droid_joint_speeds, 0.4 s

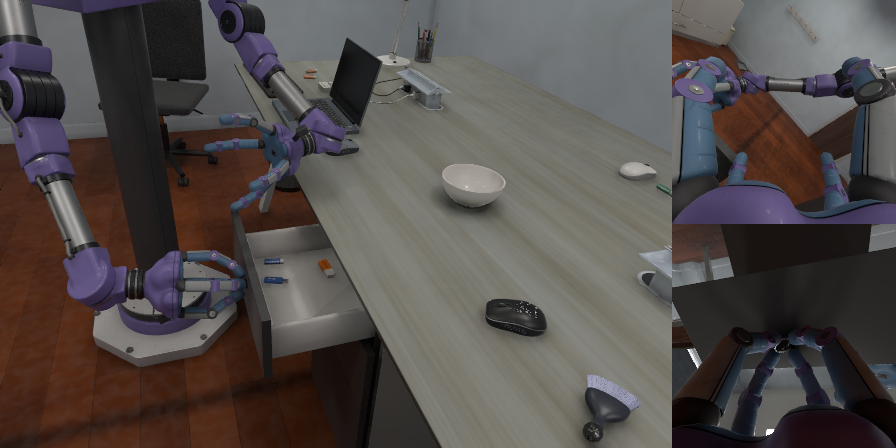R joints 17 21 26 152 -78 -148, 622 -357 80, 78 62 -13, -29 54 79, 22, tips 0 -20 180, 22 0 179, 0 22 179, -21 0 179. L joints 41 -16 19 111 -121 103, 500 -186 254, -46 -89 -5, -2 -4 100, 195, tips 0 110 179, 110 0 179, 0 -110 179, -110 0 179. Camera 1118 -981 756, -34 76 -55, 90 43 5

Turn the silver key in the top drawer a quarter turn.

[0.00, 0.00, 0.00, 0.00, 0.00, 0.00, 0.93, 0.000, -0.006, -0.002, 0.007, 0.001, -0.001, 0.000, -0.019, 0.001, 0.016, 0.000, 0.001, 0.00, 0.00, 0.00, 0.00, 0.00, 0.00, 0.00, 0.000, 0.000, 0.000, 0.000, 0.000, 0.000, 0.000, 0.000, 0.000, 0.000, 0.000, 0.000]
